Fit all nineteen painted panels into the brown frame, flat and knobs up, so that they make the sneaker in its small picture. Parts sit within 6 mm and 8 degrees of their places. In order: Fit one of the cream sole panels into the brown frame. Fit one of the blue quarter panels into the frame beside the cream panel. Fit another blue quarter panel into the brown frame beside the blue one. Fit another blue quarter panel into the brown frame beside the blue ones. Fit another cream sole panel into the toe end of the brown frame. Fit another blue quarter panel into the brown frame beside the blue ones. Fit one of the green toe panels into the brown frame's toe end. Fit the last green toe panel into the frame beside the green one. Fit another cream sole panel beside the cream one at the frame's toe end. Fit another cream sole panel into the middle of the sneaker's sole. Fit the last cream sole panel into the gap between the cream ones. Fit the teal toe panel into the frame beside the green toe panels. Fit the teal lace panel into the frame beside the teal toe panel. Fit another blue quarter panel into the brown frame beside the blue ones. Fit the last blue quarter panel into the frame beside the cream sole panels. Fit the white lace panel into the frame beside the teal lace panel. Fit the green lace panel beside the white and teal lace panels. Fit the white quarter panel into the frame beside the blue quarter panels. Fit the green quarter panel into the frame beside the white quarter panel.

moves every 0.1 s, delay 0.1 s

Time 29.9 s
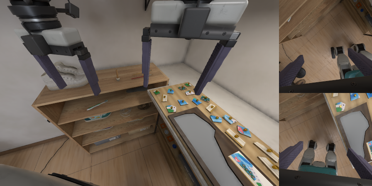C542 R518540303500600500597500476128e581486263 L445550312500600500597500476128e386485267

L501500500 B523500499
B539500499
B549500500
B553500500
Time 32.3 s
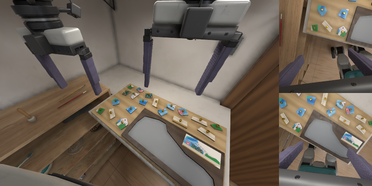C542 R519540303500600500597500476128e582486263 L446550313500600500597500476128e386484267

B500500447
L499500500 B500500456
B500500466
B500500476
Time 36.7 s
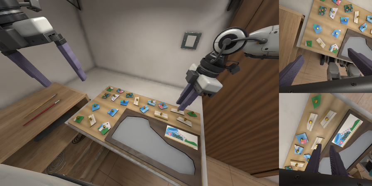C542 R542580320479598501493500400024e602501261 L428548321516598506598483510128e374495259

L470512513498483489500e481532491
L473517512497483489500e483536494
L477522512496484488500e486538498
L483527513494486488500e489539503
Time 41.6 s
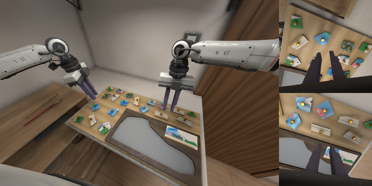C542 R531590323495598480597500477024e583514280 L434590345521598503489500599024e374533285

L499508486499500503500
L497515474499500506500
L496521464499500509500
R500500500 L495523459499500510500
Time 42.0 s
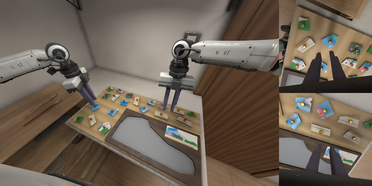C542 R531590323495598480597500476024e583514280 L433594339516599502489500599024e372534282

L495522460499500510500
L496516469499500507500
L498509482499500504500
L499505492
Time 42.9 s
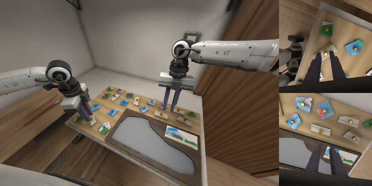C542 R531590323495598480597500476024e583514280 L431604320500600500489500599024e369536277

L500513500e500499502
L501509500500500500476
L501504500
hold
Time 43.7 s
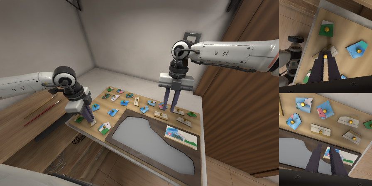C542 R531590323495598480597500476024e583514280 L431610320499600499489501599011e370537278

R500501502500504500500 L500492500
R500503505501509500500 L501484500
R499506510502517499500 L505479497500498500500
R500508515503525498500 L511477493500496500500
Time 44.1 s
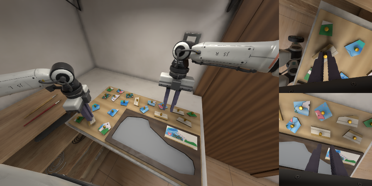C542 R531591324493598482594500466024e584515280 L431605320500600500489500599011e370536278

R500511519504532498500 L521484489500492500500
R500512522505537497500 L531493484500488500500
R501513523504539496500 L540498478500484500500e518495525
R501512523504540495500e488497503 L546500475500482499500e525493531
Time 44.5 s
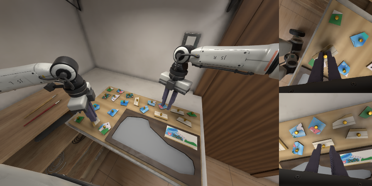C542 R531595332491599490571500430024e583515280 L440599316499600500477500597011e373535283

R502512522503540495500e484497505 L548500474499482499500e531494535
R502511521502538495500e482499506 L548500474499482499500e537495535
R502510519501534495500 L543501477500483499500e538496531
R502507516501529496500 L536501480500486499500e535497525
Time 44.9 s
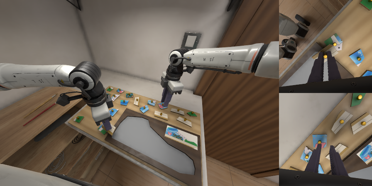C542 R532601342496600499513499401024e576515282 L463598303499600500449500586011e386531298

R501506510501520497500 L525505486499490499500e524499516
R500505506501512498500 L515510492499494499500e516503509
R500503503500506499500 L507513497500497499500
R500501501 L501513499
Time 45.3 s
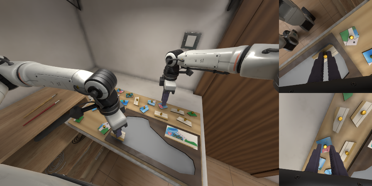C542 R532603347500600500485500401024e570516284 L473601298500600499438500579011e398531307

L500509499
L500503500
hold
hold
R500507500501500500500 L500500501
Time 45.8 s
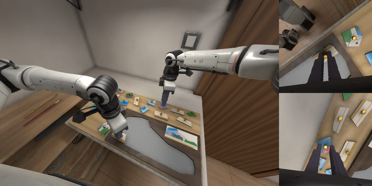C542 R532604347500600500485500401024e570517285 L473605298500600500438500579011e398533307

R500514500
R500514500 L500503501
R500509500 L500506500
L499505499
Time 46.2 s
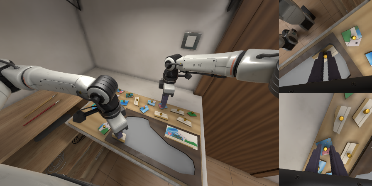C542 R532608347500600500485500401024e570519285 L473605298500600500438500579011e398533307

L498503499
R500500500 L498503499
R500500500500500500476 L499503499500500500513
hold
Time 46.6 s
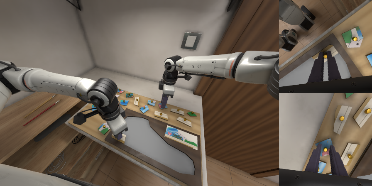C542 R533609347500600500485500401024e570519285 L472607298500600500438500579011e398534307

L500500500
hold
hold
hold
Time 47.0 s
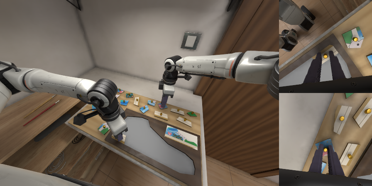C542 R533609347500600500485500401011e570519285 L472607298500600500438500579024e398535307

R499499500 L500499500
R499492500 L500492500
R499484500500499500500 L499485501
R497478497500495500500 L496485504
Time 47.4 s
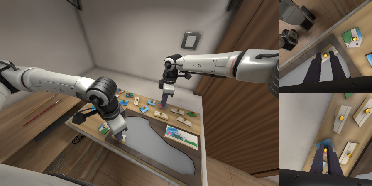C542 R532608347500600500485500401011e570518285 L472606298500600500438500579024e398534306

R492477494500490500500 L491489509
R483484490500481500500 L482494519
R476493484500472500500 L474496528
R468498479500464500500 L466498535
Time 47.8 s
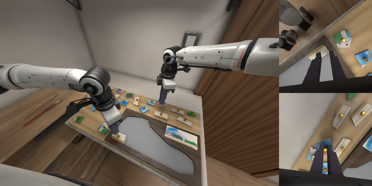C542 R527599343500600501507501400011e570514284 L466601304500600500438500579024e393532303

R464499477499459500500 L462500540
R462500476499456499500e486499502 L460500542
R462501476500456500500e485498502 L459500543
R462500475500456500500 L459500543
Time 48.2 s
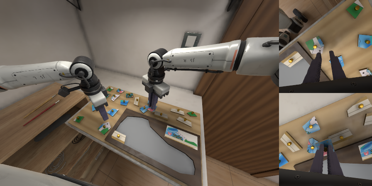C542 R511599333500600501565500424011e566513284 L450600321501600499438501579024e381533293

R463500475500456500500 L460501541
R463501475499456500500 L464503537
R462500476499456500500 L470504531501500501500e499498498
R462500475500456500500 L480506522
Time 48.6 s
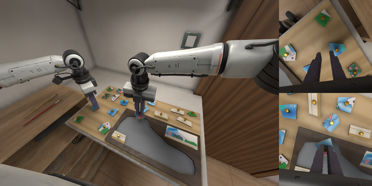C542 R495599322500600500598500482011e559513285 L433601338501600499438501578024e377535289

R463500476500457500500 L489507514
R467500478500462500500 L495506506
R472501482500468500500
R481505487500477501500
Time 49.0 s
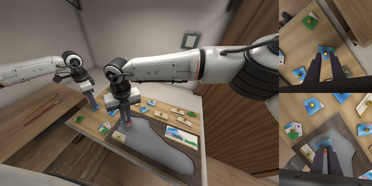C542 R479599312500600501591499542011e549516286 L428604343500600499438501579024e377535289

R489510493500486501500e491504500
R495513497
R498513499500499500500
R500509500
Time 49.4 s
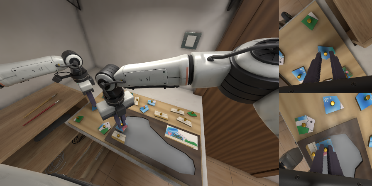C542 R475602309500600501582500558011e545518286 L428603343500600500438500579024e377534289

R501503501500500500500
R500500500
hold
hold
hold
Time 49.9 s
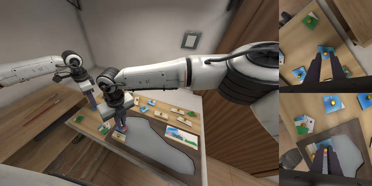C542 R475604309500600500581500558011e545519286 L428603343500600500438500579024e377534289

R500504500 L500507500
R499507501500500499500e498510502 L500514501
R498506501e499512502 L500514501
R498504501e499508501 L500509500
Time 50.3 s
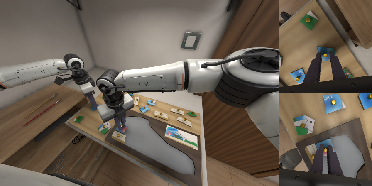C542 R474606309500600500581500558011e544521287 L428607344500600500438500579024e377535289

Re500506501 L500504499
R499502500500500500513 L500501500500500500476
L500500500
hold
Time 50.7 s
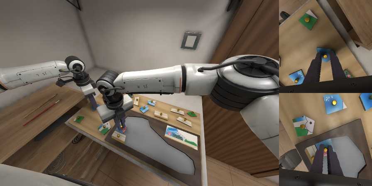C542 R474607309500600500582499558011e544524287 L428609344500600500438500579024e377536289

hold
hold
hold
R500498500 L500499500
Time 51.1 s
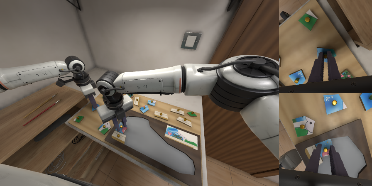C542 R474608309500600500582499558024e544524287 L428609344500600500438500579011e377536289

R500492500 L500492500
R501485500 L500483500
R506485502500501500500 L500478500
R512489504500503500500 L501478499500501500500
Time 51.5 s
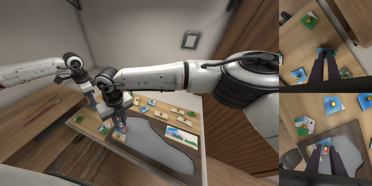C542 R474603309500600500582499558024e544523287 L428604344500600500438500579011e377535289

R523494508500507500500 L505486498500503500500
R534496511500511500500 L511495495500506500500
R544498515499514500500 L522499490500512500500
R549499517499516500500 L532498485500519500500
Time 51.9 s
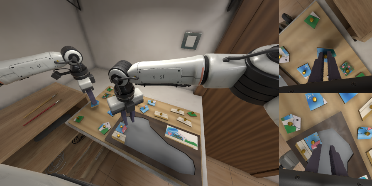C542 R486600313500600501588499547024e553520287 L432599342500600500444500583011e377534289

R552500517500516500500e540495494 L541498481499524500500e515495516
R552500517500516500500e538494492 L547499478499527500500e519494519
R552500517500516500500 L549500477500528500500
R552500517500516499500 L549500476500528500500
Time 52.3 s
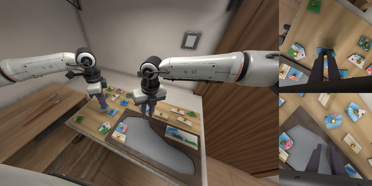C542 R509600321500600500597500524024e571518285 L450598333500600500479500598011e384532296

R552500518500517499500 L549500477500528499500
R552500518500517500500 L548500478499528499500
R552500518500516500500 L543500479499525500500
R550501517500516500500 L537501483500520500500e528495515
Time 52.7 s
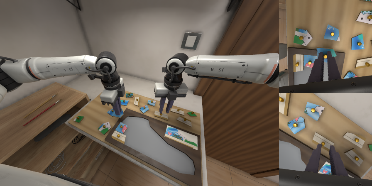C542 R529600328500600500600500501024e586519280 L469599325500600500516500599011e397532306

R545502515500514499500e517501491 L526505488500514499500e521498509
R538504513500512499500e512500493 L515509493500509499500
R526505510500508499500 L506513497
R516508505500505500500 L501514499
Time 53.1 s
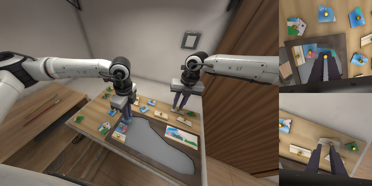C542 R550602335500600500598500478024e594520276 L482601319500600500540500592011e407532311

R507505502 L500509500
L500503500500500500500
hold
R500500500
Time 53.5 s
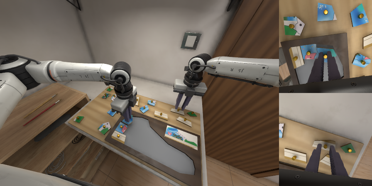C542 R553603336500600500597500475024e595521275 L482605319500600500540500592011e407534311

hold
L500503501
L499506501
L496506501
L494504501
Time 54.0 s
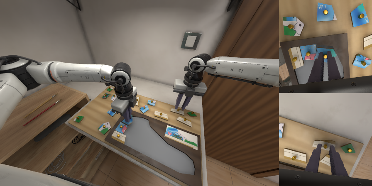C542 R553603336500600500597500475024e595521275 L481606319500600500540500592011e407534311

L496503501
L499502501500500500514
hold
hold
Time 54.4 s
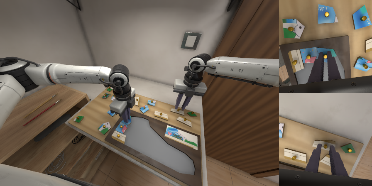C542 R553603336500600500597500475024e595521275 L480607319500600500540500592011e405535310

hold
L500499500
L500492500
L499485501
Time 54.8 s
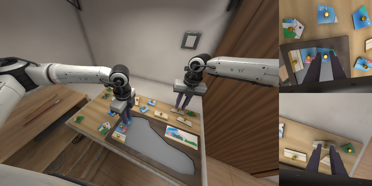C542 R553603336500600500597500475024e595521275 L480607319500600500540500592025e405535310

L498485508
L496490518
L491493535
L487496550
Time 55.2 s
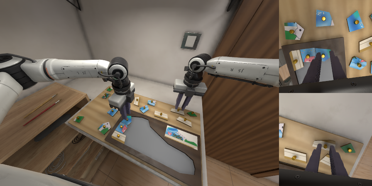C542 R553603336500600500597500475024e595521275 L479602323500600500540500592025e405533310

L486500557
L487504555
L490507541
L493508525
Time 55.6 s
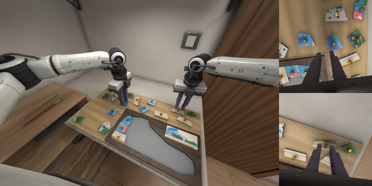C542 R553603336500600500597500475024e595521275 L473601346500600499540501592025e407533311

L497506512
hold
hold
hold
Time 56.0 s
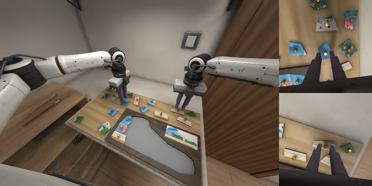C542 R553603336500600500597500475024e595521275 L471603353500600499540500592025e409535312

L500507500
L500514501
L500514500
L500509500500501500476
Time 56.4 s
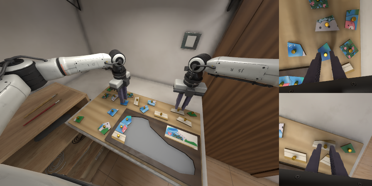C542 R553603336500600500597500475024e595521275 L471606353500600500540500592025e409536312

L500504500
hold
hold
L500500500
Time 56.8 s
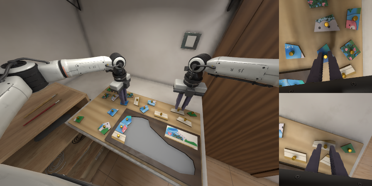C542 R553603336500600500597500475024e595521275 L471609353500600500540500591014e409537312

hold
L500499500
L500492500
L501484499e501489500
L504478494
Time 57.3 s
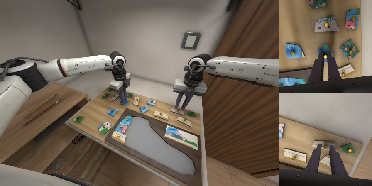C542 R553603336500600500597500475024e595521275 L471608353500600500540500591011e409536312

L507477488
L513485477
L521493467
L527498457500501501500
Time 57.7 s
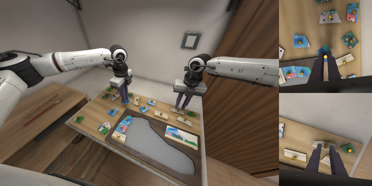C542 R553603336500600500597500475024e595521275 L476599345500600500540500592011e408532312

L530499452
L528500455499501500500
L523501462
L516505473
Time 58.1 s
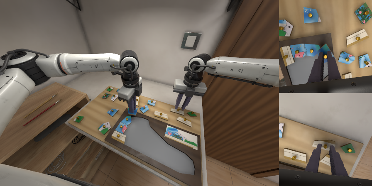C542 R553603336500600500597500475024e595521275 L488598326499600501542500591011e414531314

L510510484
L505514493
L501514498
L500508500500501499500
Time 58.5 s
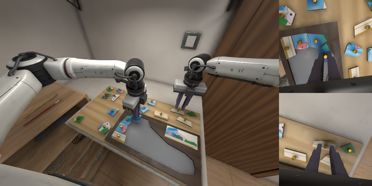C542 R553603336500600500597500475024e595521275 L492603320499600500542500591011e418533315

hold
L500500500500500500500
hold
R500501500
R500507500 L499501500500503500500
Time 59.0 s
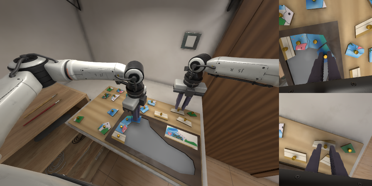C542 R553603336500600500597500475024e595521275 L492605320500600500542500591011e417534315

R500514501500501499500 L499502501500506500500
R500514501 L500504501
R500509500500500500500 L500505500
R500504500 L499505501
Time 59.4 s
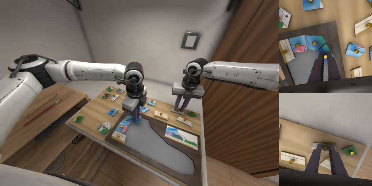C542 R553608336501600500597499475024e594523276 L492605320500600500547500588011e417535315

L499504502
L499503502
R500500500500500500476 L500502501500500500513
hold
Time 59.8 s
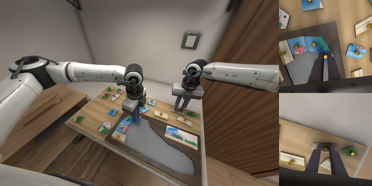C542 R553609336501600500597500475024e594524276 L491607321500600500547500588011e417536315

hold
hold
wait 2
R500499500 L500499500
R500492500 L500492500
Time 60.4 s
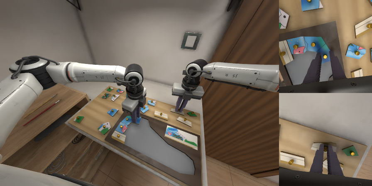C542 R553609336501600500597500475011e594524276 L492608321500600500547500588024e417536315

R500484499500501500500 L498485500
R499478496500504500500 L491485503
R498477493500509500500 L481489507
R497484487500518500500 L464493514e470493489
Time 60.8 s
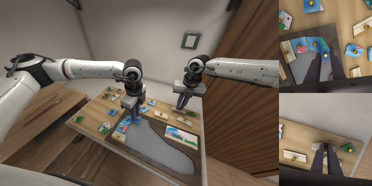C542 R553603336500600500596500472011e595521275 L490603321500600500547500588024e415533314

R495493481499527500500 L449496520
R494498475499535500500 L442500523
R493499471500540500500e509487489 L444504522
R493500470500541500500e508485488 L459507517
